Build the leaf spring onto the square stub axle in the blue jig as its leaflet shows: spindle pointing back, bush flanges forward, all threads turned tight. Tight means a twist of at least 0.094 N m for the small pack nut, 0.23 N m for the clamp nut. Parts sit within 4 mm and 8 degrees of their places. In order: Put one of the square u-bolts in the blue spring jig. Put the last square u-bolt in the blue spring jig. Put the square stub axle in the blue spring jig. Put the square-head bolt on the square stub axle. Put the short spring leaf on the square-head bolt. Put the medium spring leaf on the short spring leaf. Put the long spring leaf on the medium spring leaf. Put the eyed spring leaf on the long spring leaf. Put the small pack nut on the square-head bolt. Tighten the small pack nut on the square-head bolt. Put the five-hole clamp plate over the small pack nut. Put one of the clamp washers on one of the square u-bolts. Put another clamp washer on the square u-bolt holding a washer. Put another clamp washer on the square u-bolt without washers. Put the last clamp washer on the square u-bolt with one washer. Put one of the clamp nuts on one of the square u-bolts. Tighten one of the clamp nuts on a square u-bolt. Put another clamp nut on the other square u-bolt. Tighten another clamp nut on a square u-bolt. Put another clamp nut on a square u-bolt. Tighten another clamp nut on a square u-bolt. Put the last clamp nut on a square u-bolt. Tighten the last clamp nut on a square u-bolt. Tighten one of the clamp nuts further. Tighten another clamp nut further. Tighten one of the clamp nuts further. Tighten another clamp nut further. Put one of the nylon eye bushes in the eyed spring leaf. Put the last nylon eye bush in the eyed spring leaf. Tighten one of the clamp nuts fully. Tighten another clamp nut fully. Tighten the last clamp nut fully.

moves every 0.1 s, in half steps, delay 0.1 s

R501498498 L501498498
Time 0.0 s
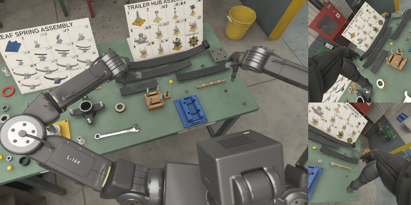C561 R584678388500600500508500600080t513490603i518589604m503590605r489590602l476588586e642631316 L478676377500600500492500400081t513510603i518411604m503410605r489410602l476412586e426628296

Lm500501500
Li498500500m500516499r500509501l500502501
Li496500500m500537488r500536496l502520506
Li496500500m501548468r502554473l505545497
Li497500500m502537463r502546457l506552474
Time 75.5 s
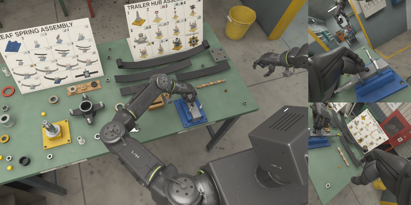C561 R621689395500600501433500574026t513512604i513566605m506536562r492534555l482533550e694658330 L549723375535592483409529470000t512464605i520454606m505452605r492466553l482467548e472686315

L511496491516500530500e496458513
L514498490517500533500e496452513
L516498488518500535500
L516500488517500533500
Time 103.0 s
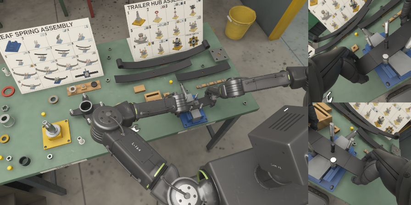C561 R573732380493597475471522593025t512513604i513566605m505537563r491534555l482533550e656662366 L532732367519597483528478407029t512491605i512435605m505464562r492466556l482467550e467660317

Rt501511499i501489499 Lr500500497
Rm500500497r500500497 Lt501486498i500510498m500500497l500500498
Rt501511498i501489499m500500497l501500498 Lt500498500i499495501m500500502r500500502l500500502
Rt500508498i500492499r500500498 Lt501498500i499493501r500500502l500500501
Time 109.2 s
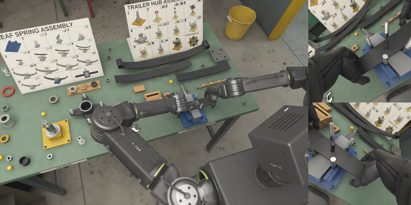C561 R573732380493597475471522593037t513505604i513573605m505537563r492534555l482533550e656662366 L532732367519597483528478407038t513496605i513426606m505463562r492466556l482467550e468660317

R531474556504500501500t500512500i501488500m501500497r500500497l500500498 L508466555504498499500t500492500i500507500m500500498r500500498l500500498
R545482577508498502500t500501500i500501500m499500500r500500501l500500501 L512470581510498503500t501489499i501511499m500500497r500500497l501500498e533486534
R553494597510500503500t500498500m500500501l500500501 L516482603513500504500e550494547
R559502605511500504500r500500502 L516490614513500504500t500504500i500496500m500500502r500500502l500500501e556498549
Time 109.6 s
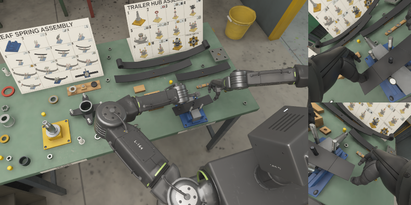C561 R579729390492597477471519594028t513511605i513566605m505537561r492534554l482533549e661661364 L534727377519597486529481406025t513487605i513435605m505463560r492466553l482467548e471658320

R561506607511500504500 L517496619515500505500r500500502
R561506607513500504500t500499500i500501500e516502490 L515498618515498505500
R559506607513500504500 L516500616518498504500i500497500r500500501l500500501
R559506607514500502500 L516504614516500503500
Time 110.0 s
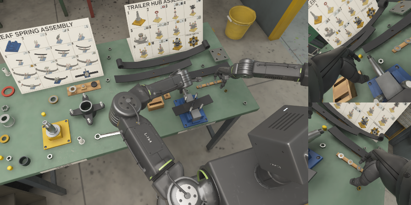C561 R590730410490598483470513595034t513507605i513571605m506537562r492534555l482533550e665661361 L537727399516598493530489405033t513492605i513429606m505463562r492466555l482467549e481659328

R559508607514500502500 L513514605516500503500
R559508607513500504500 L512524590514500502500
R553508598511500504500 L508530561512498502500
R547510584511502504500 L504532535510498503500
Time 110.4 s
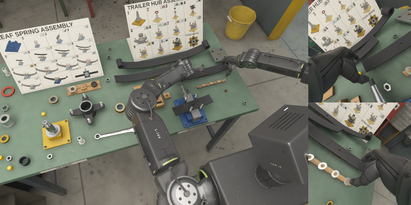C561 R599731427488599489470507595035t513507605i513571605m506537562r492534555l482533550e665663361 L539729415515599500530495405034t513493605i513429606m505463562r492466556l482467550e493664335

R535512563510502501500 L500524513
R524512543 L499514504504500501500
R511510524
R505508510 L499504497
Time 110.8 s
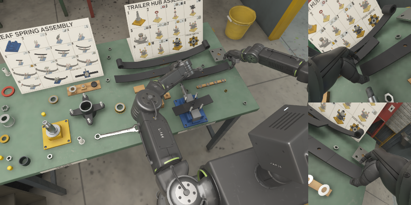C561 R607734440487599494470501595035t513507605i513571605m506537562r492534555l482533550e662666363 L540734421514599504530499405034t513493605i513429606m505463562r492466556l482467550e498668337

hold
hold
R499500497
hold
hold
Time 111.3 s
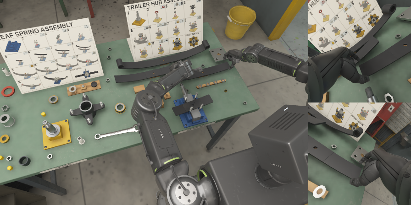C561 R607735442487599495470501595035t513507605i513571605m506537562r492534555l482533550e662667363 L540734421514599504530499405034t513493605i513429606m505463562r492466556l482467550e498669337

hold
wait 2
R497496495 Le506492502
L497496497
R497496495
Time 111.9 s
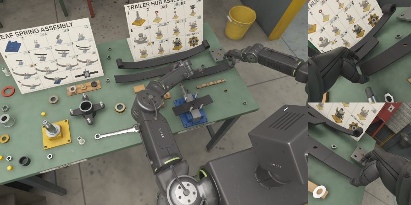C561 R607735442487599495470501595035t513507605i513571605m506537562r492534555l482533550e661667363 L540734421514599504530500405034t513493605i513429606m505463562r492466556l482467550e498668337

hold
L499498496
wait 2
R499506497502500501500 L497508495
R499514497 L498518493502502501500
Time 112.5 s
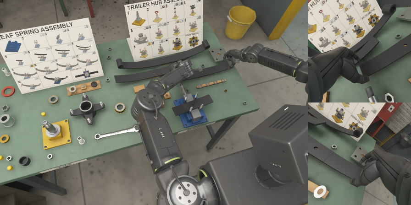C561 R607735441487599495470501595035t513507605i513571605m506537562r492534555l482533550e662666363 L540734420514599504530499405034t513493605i513429606m505463562r492466556l482467550e498667337

R499522497 L498526493
R499524497 L497528495
R499522497 L497524495
R499516497t500503500i500497500 L499518497t500498500i500502500
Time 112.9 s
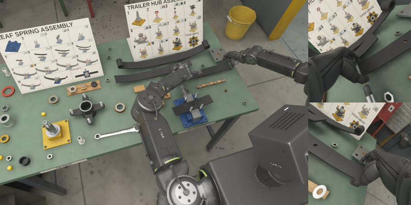C561 R607738442487599496470500595035t513507605i513571605m506537562r492534555l482533550e661668364 L539738420513599504529500404034t513493605i513429606m505463562r492466556l482467550e498670337

Rt500505500i500495500 L499510497t500496500i500504500
R499502497i500495500 L498502499
Rt500504500i500495500 L498498499t500496500i500504500
Rt500504500i500495500 Lt500496500i500505500
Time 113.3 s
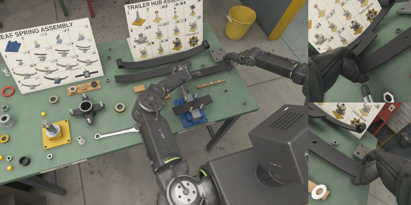C561 R607741442487599496470500595029t513510605i513567605m506537562r492534555l482533550e660669364 L539740420513599504529500404030t513490605i513431606m505463562r492466556l482467550e499671337

Ri499500500 Lt500496500i500501500
Rt500502500i500497500 Lt500496500i500499500
R499494496t500507499i501492499m500500499r500500498l500500499 L499496497t500498499i500504499
R499490496t501512498i502486498m500500497l500500498 L499492497t500493499i500511499m500500498r500500498l501500499
R499486497t501513498r500500497l501500498 L499488497t500489498i501516497m500500497l501500498
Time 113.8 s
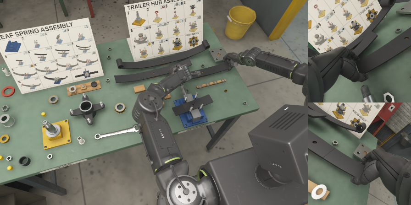C561 R607741442487599496470500595026t513512605i512565605m506537562r492534555l482533550e660669364 L539740420513599504529500404026t513487605i513432606m505463562r492466556l482467550e499671337

R497482497t500515498i501485498m500500497l501500498e497488501 L499482496t501487498r500500497
R497478495m500500497r500500498l501500498 L499478496t501484498i502514498m500500497l500500498
R498476493i501486497r500500498 L499476496t501484497m500500497r500500498l500500498
R499472496t502515497m500500497r500500498l500500498 L499474496r500500498
